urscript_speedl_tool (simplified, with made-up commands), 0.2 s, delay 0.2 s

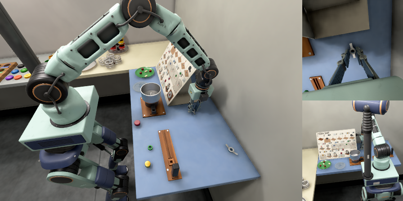R 208 606 537, -3 99 12, 97 0 23, 24. Base. Camera 1435, -4 70 71, 100 5 0

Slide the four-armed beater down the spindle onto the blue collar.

speedl(in_tool([0.025, -0.054, -0.171, -0.01, 0.00, 0.04]), a=5)
rq_move(219)
set_base([0.000, 0.000, 0.00])
